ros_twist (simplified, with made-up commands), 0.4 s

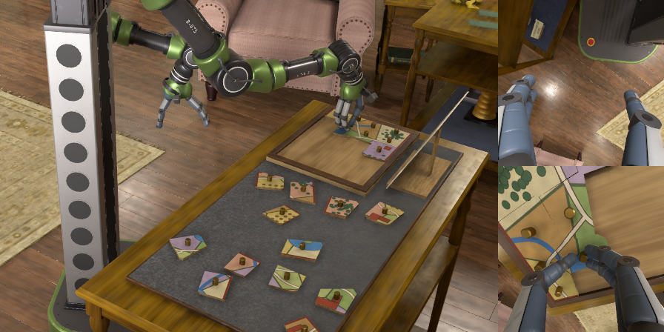R 622 103 836, 0 0 -100, -69 -73 0, 11, tips 0 -14 145, 12 14 146, -12 14 146. L 128 221 738, 16 0 -99, -99 0 -16, 126, tips 0 75 145, 12 -74 147, -12 -74 147. Base. Camera 345 -1796 1826, 0 85 -52, 100 4 6

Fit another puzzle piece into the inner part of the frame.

right_twist: {linear: {x: -0.001, y: 0.000, z: 0.030}, angular: {x: 0.00, y: 0.00, z: 0.00}}
right_gripper: {position: 0.015}
right_thumb: {thumb_x: 0.000, thumb_y: 0.000, thumb_z: 0.000}
right_index: {index_x: 0.000, index_y: 0.000, index_z: 0.000}
right_middle: {middle_x: 0.000, middle_y: 0.000, middle_z: 0.000}
left_twist: {linear: {x: 0.000, y: 0.000, z: 0.000}, angular: {x: 0.00, y: 0.00, z: 0.00}}
left_gripper: {position: 0.126}
left_thumb: {thumb_x: 0.000, thumb_y: 0.000, thumb_z: 0.000}
left_index: {index_x: 0.000, index_y: 0.000, index_z: 0.000}
left_middle: {middle_x: 0.000, middle_y: 0.000, middle_z: 0.000}
cmd_vel: {linear: {x: 0.000, y: 0.000}, angular: {z: 0.000}}
